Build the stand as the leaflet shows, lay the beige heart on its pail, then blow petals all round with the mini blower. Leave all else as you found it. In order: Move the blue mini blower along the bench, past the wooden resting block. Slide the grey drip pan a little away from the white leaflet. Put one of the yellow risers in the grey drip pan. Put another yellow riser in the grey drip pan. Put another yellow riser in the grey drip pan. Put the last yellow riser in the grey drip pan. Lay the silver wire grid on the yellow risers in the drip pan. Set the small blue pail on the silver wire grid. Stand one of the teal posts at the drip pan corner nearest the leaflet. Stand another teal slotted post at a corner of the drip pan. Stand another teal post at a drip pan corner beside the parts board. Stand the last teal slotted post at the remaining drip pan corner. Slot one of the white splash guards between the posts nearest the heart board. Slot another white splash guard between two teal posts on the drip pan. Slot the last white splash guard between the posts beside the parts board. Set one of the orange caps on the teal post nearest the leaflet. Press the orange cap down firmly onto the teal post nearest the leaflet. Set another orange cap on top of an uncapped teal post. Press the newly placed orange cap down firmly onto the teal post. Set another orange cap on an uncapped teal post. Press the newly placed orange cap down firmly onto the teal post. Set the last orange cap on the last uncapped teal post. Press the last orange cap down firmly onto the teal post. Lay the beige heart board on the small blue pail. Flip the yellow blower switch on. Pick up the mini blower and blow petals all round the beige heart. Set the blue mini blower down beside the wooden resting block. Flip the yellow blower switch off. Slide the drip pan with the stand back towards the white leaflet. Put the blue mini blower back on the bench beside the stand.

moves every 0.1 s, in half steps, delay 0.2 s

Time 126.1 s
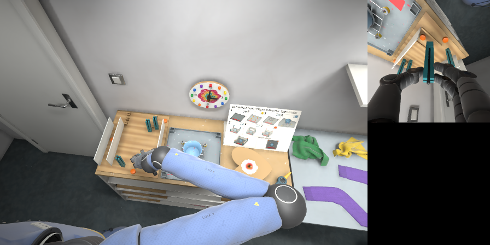C558 R444764361470583548415500447017t500480676i515520677m485520678e566661279

R492490502e494452515
R493488503e493444514
R500488500e492440509
R508488498498502499500e494438498
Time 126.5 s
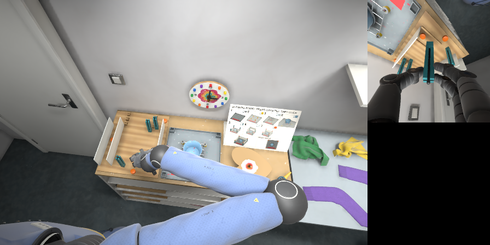C558 R444762361470583548415500448017t500480676i515520677m485520678e565655282

R518484503498508499500e490432500
R526482508500516500500e490442498
R529480515501520498500e500472486
R529482515501520498500e509508477
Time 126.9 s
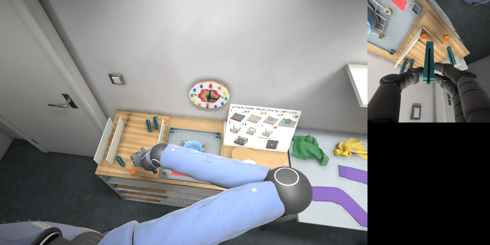C558 R446760362472583548413499450017t500480676i515520677m485520678e563641285

R546490525500530500500e514534473
R574502541498546499500e515554481
R593514552499558497500e508546498
R599520557501564498500e495514525
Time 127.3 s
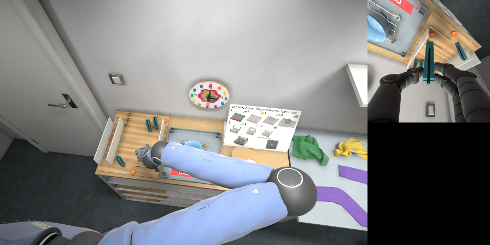C558 R454757367480583553406499466017t500480676i515520677m485519678e563639283

R600520560501564498500e482488551
R601520561499566497500e474476565
R604518560499566497500e466476576
R604518560499566497500e461476580
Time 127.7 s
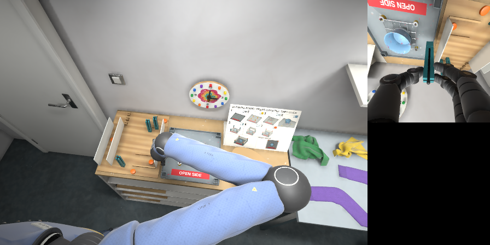C558 R477762379505583556401499511017t500480676i515520677m485519678e562643288

R603518559499566497500e457478582
R606520561499566497500e456488584
R605520563499566497500e456496581
R605520563499566497500e454504580
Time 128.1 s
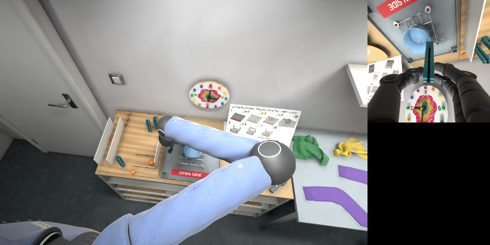C558 R501767393530583546417499556017t500480676i515520677m485519678e554638304

R603520562499564497500e454514577
R605518563499566497500e451520578
R603518562499564497500e452534576
R601518561501562498500e450542575
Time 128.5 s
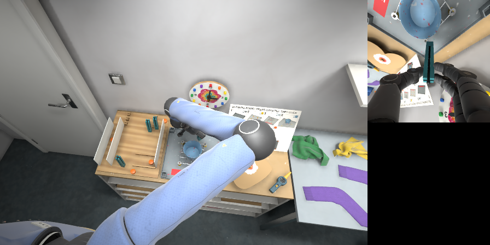C558 R525772406548584526454500589017t500480676i515520677m485519678e545638321

R595524556501558498500e447548573
R578534545499548497500e449562567
R555542533501534498500e455562559
R526542515502516497500
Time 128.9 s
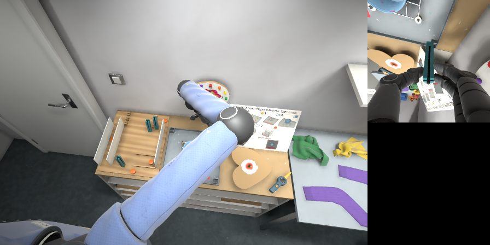C558 R548777419555584500499500600017t500480676i515520677m485519678e534645336

R505530503
R498514496
hold
hold
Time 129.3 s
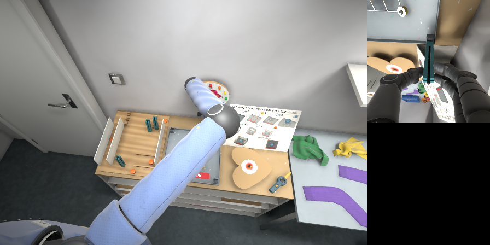C558 R556787424555583491515500599017t500480676i515520677m485519678e528654343

hold
hold
hold
hold
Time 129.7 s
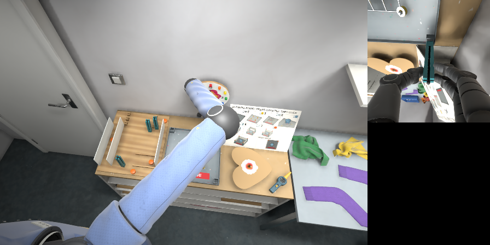C558 R556787424555583492515500599017t500480676i515520677m485519678e528654343

R497494498
hold
hold
R498494496
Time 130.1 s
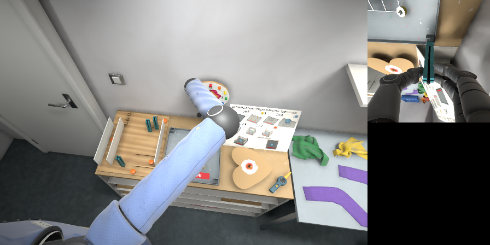C558 R555787424555583492515500599017t500480676i515520677m485519678e528654343

hold
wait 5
R498502499
R500510500
R500512500
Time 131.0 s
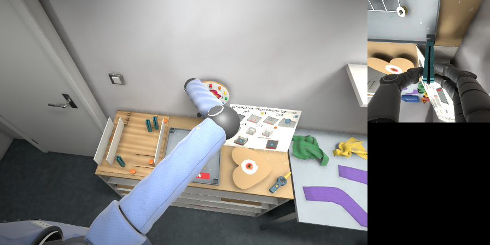C558 R555787424555583492515500599017t500480676i515520677m485519678e528654343

R498512499
hold
hold
hold
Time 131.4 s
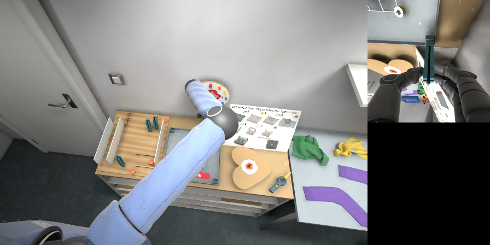C558 R556790424555583492515500599017t500480676i515520677m485519678e528656344

hold
hold
hold
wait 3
R499496497
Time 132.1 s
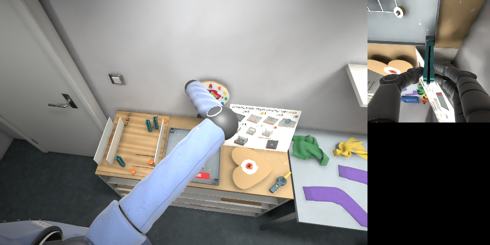C558 R556790424555583492515500599017t500480676i515520677m485519678e528657344

hold
R499498497
hold
R497498498
R497502498m500481492
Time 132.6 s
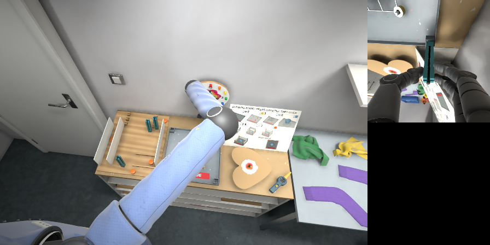C558 R556791424555583492515500599017t500480676i515520677m485519678e528657344

R497506498
R498508499
R498506499
R497506498
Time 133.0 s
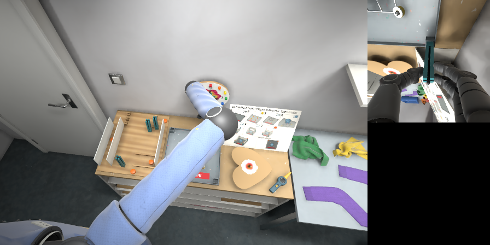C558 R556792424555583492515500599017t500480676i515519677m485519678e527658344

R497508498
R498508496
R499506497
R498506499
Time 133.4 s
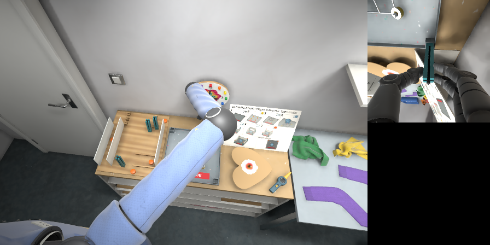C558 R556795424555583492515500599017t500480676i515519677m485519678e527659345

R497508498
R497508498e489510509
R497506498
R497506498
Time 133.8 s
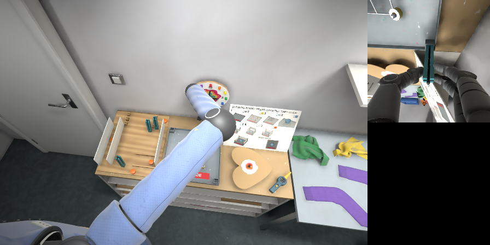C558 R556798424555583492515500599017t500480676i515519677m485519678e527661345

hold
R498496499
R499496497
R499496497
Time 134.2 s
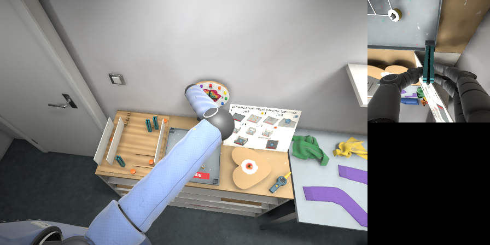C558 R556798424555583492515500599017t500480676i515519677m485519678e526661346

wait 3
Rt500514495i500490497m500488496
Rt500502499i500498499m500498499
Rt500499500i500501500m500501500
Rt500498500i500502500m500502500
Rt500497500i500503500m500503500
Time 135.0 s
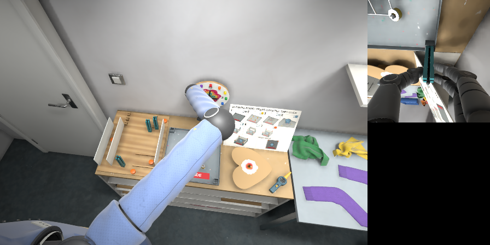C558 R556798424555583492515500599019t500478677i515520677m485520678e526661346

Rt500494500i500506500m500506500
hold
hold
hold
hold
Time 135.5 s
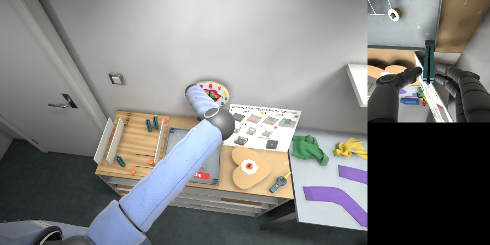C558 R556798424555583492515500599031t500472677i515526678m485526678e526661346

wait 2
R497472498
R493444495
R476424488
R453416480e507456490
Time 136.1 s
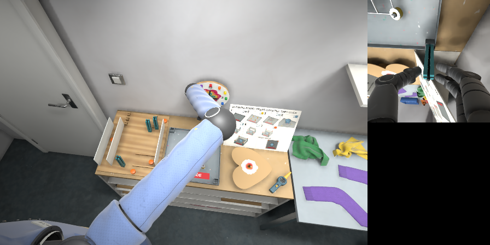C558 R556797424555583492515500599033t500471677i515527678m485527678e527660345

R425422468e503456492
R402434459499500502500e497460498
R392444456497498501500e485458507
R387444453e466440520
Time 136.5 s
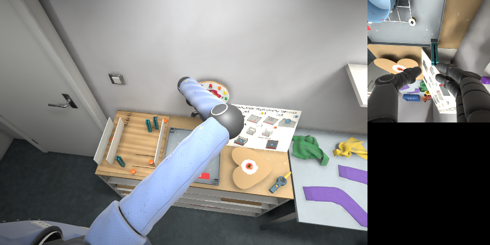C558 R544778419555583493514499599033t500471677i515527678m485527678e530649341

R385444452e452422527
R388446454497500501500e445426530
R390444462e437424532
R390444470e438438530
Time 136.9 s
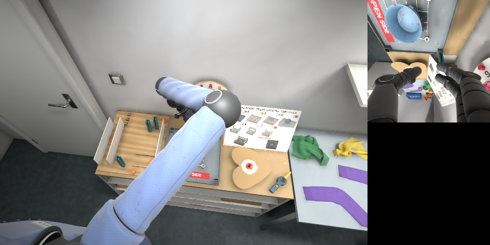C558 R520767409555583494512499599033t500471677i515527678m485527678e524634343

R390444482497500501500e442458531
R393446496e436462533
R394446512e423456537
R394444524498500499500e412454539
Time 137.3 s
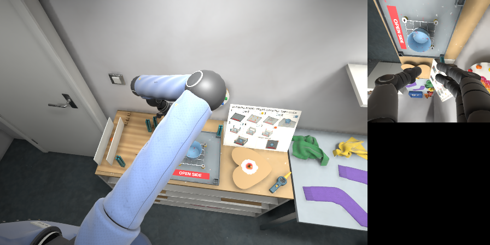C558 R497755403555583494511499599033t500471677i515527678m485527678e512619348

R393442538500498500500e405458539
R398444549e406464534
R401444555e400468533
R402442564500498500500e395472532
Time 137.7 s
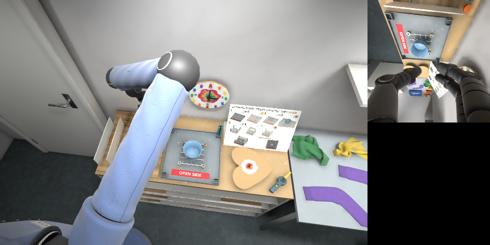C558 R474743410556583495510499599033t500471677i515527678m485527678e493608356

R404444565e392476530
R403450562500498500500e390478526
R414468554500498500500e386480521
R429492546500498500500e388488517
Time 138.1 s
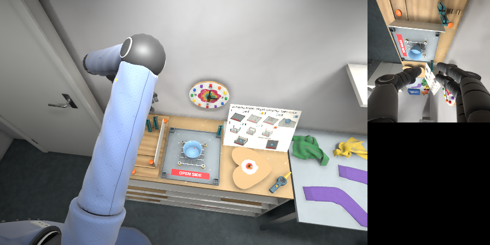C558 R453731424556583495509500600033t500471677i515527678m485527678e469600362

R448530532e421518523
R466564520e456550532
R484596509e481574538
R496616502e493586539
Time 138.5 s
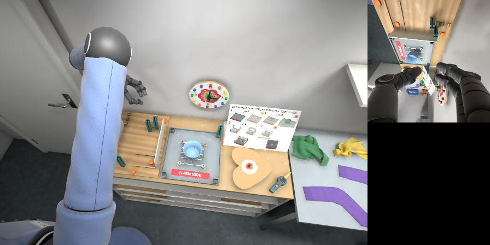C558 R439734433556583495509501600033t500471677i515527678m485527678e447598366

R497626498e493594539
R495624497e490594535
R495620497e491594530
R496612495
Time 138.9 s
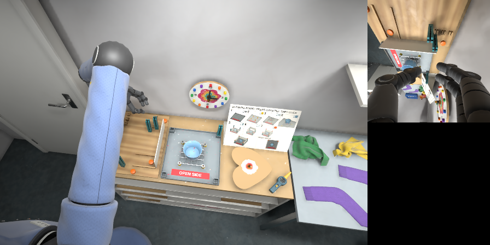C558 R438760435556583494509501600033t500471677i515527678m485527678e443615374

R499582497e509582518
R499554497502498501500e521568512
R499522497e517544507
R498504496e505520503
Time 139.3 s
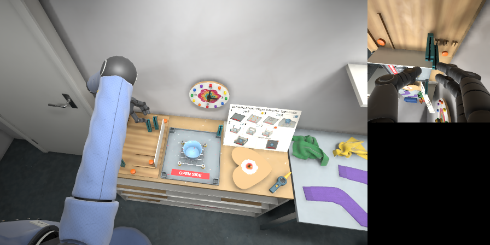C558 R437782435556583495508501600033t500471677i515527678m485527678e442634379

hold
hold
hold
hold
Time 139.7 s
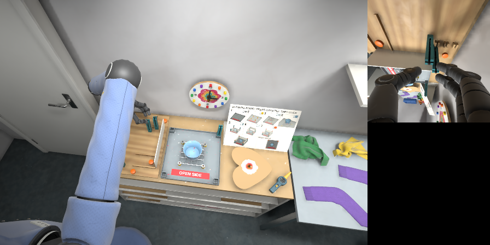C558 R438784434555583495508500600033t500471677i515527678m485527678e444638380

hold
hold
hold
R499498497
hold
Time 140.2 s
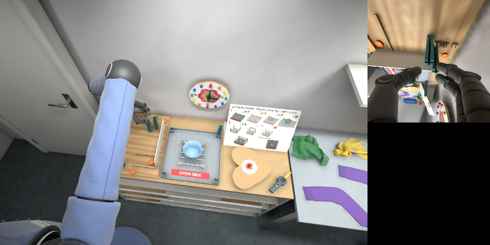C558 R438784434555583495508500600033t500471677i515527678m485527678e444638380

hold
R497498498
hold
R497500498
R498512499
R498528499
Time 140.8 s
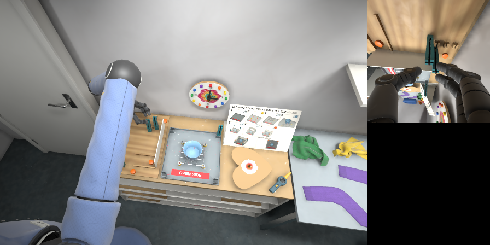C558 R438784434555583495508500600033t500471677i515527678m485527678e445638380

R497538498
R497540498t500504500i500497501m500496500
R498536499t500505500i500496501m500495500e485540507
R498528499t500505500i500495500m500495500e487532505
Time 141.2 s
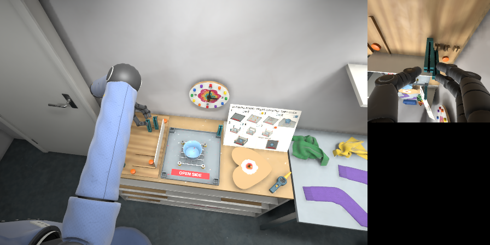C558 R438791435555583495508500600033t500471677i515527678m485527678e444643381

R497514498t500505500i500494500m500495500e491518503
Rt500505500i500494500m500495500e496514502
Rt500501500i500495500m500495500
R499498497t500505498i500496498m500497498
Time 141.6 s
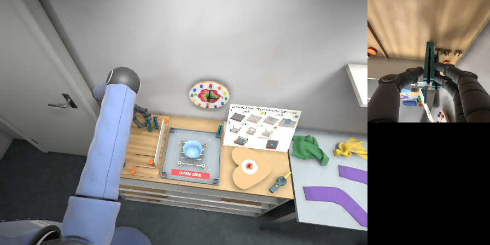C558 R438797435556583495508500600021t500477677i515522678m485521678e442648382

Rt500514494i500490496m500490496
Rt500523490i500484493m500485494
Rt500524489i500482492m500483493
Rt500523490
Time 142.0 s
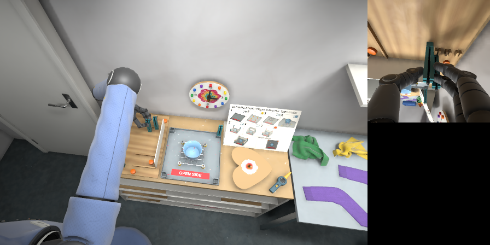C558 R438797435555583495508500600018t500479676i515520678m485520678e442649382

Ri500481493m500482493
hold
R498492499
R498470499
R497442498
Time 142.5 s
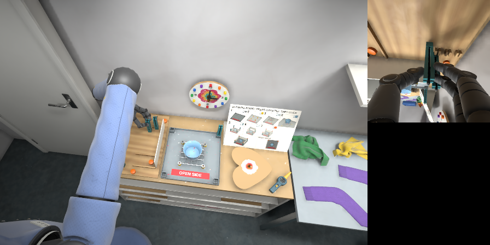C558 R438797435555583495508500600017t500480676i515520678m485519678e442649382

R497406498e503440492
R498382496e505420486
R504376491500498500500e515416481
R513392482498494499500e526424477
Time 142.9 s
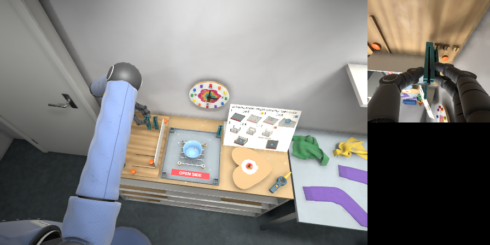C558 R438786435555583496508500600017t500480676i515520678m485519678e444639380

R528416463498488499500e540432474
R543448445498482499500e559442471
R562480424500476500500e579454467
R574504408500470500500e588466464
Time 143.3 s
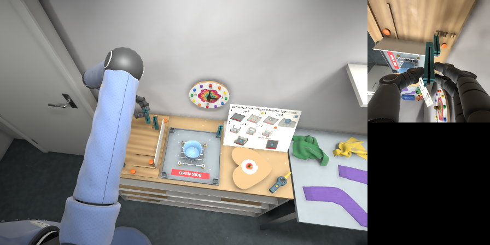C558 R441763430556583499502500600017t500480676i515520678m485519678e452620374

R578516398498466499500e594476463
R579520397498464499500e595486461
R574520403500466500500e595490458
R571518408500470500500e598502456
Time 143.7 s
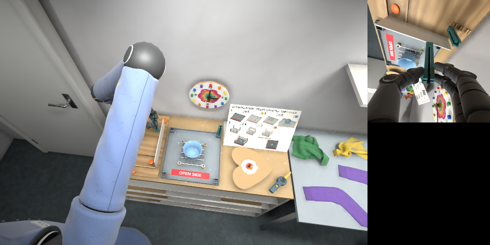C558 R454762415555583510483499599017t500480676i515520678m485519678e471610366

R567518417497472501500e614520452
R564518425497474501500e626538444
R560516432500476500500e629548436
R554514440500476500500e624552430
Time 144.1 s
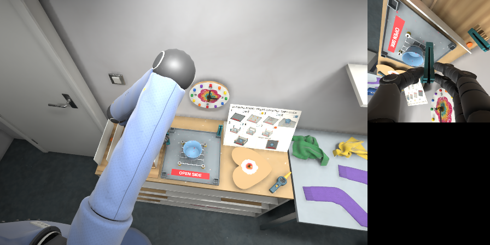C558 R473767393550583525456500590017t500480676i515520678m485519678e493610356

R547510450500478500500e615548426
R545508456501480498500e609548420
R545510456501480498500e612552405
R542510461500482500500e600550401
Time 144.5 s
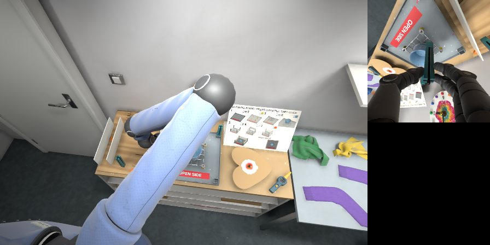C558 R486771380544583534440499580017t500480676i515520678m485519678e520619342

R540510464500484500500e592548399
R536508469500486500500e590550392
R533506470500486500500e588554381
R533506470500484500500
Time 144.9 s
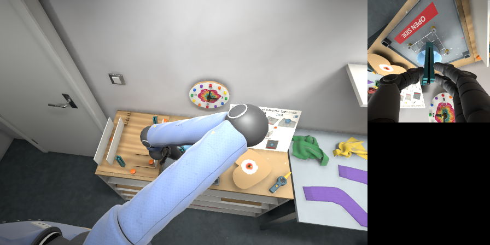C558 R496774372539583540429500571017t500480676i515520678m485519678e541628322

R535508471501484498500
R535506473503484499500
R534506475502486501500
R534506475502486501500
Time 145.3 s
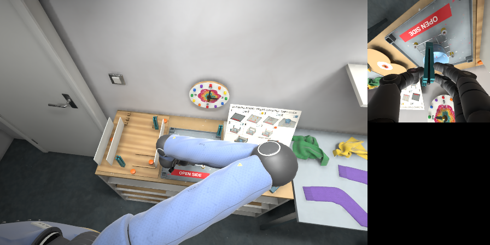C558 R503776366535583543423500563017t500480676i515520678m485519678e557638298

R533508477500484500500
R534506475500484500500
R533506477502484501500
R533508477502484501500
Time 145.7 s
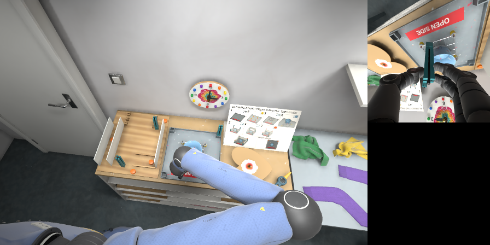C558 R513779361529583547415500553017t500480676i515520678m485519678e568651268

R534508475502484501500
R536506476503484499500e491568362
R539506476501484498500
R544508475501482498500
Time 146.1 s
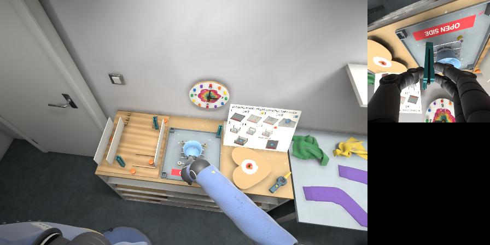C558 R521781356523583551410499543017t500480676i515520678m485519678e571667237

R548510470502480501500e478528385
R556512466502476501500e470524392
R567516459501474498500e467530387
R561512462501476498500e471518412
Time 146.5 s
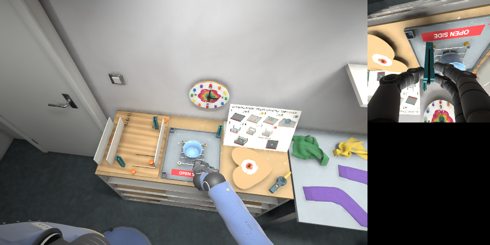C558 R530783351516583553405499531017t500480676i515520678m485519678e568675214

R549510468500480500500e482496441
R533506481500486500500e492486470
R513502492
hold
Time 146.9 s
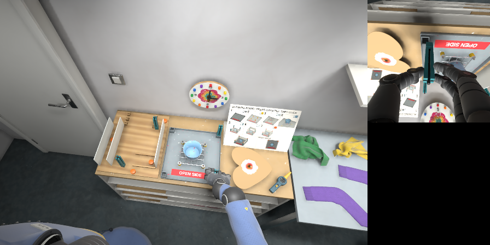C558 R542786344508583556401499515017t500480676i515520678m485519678e563678196

hold
hold
hold
hold
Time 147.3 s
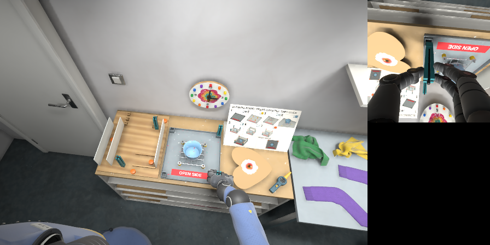C558 R545787343505583556401499510017t500480676i515520678m485519678e562677194

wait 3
R497496501500498500500
Rt500521491i500480492
hold
hold
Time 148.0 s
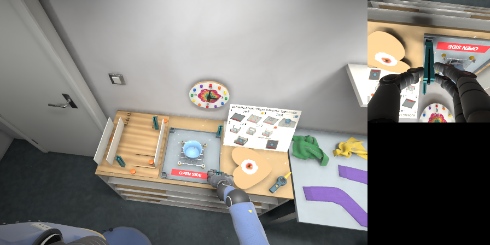C558 R545787343505583556400499510017t500480676i515520678m485519678e562677194

R500502500
R502510501e506486512
R502512501e509478516
R498510499e506482512
R497504498
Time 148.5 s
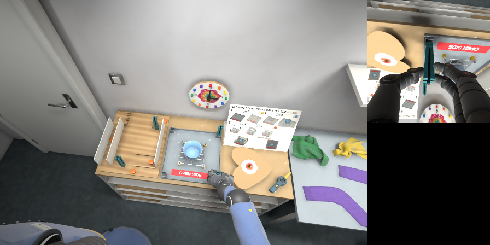C558 R546789343505583556400499510017t500480676i515520678m485519678e563675196

hold
hold
hold
hold
